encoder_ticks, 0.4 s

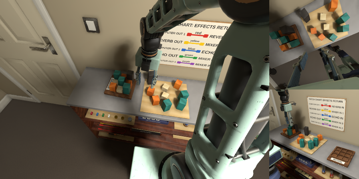R joints -21 14 2 117 0 49 32, 402 158 1072, -1 0 -100, -16 -99 0, 58. Torso joints 442. Base. Camera -8 147 1569, 58 10 -81, 16 -99 0
1804,2208,2067,3382,2044,2607,2417,58,442,0,0,2048

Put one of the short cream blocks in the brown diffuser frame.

1899,2308,2024,3379,2063,2507,2338,58,442,0,0,2048
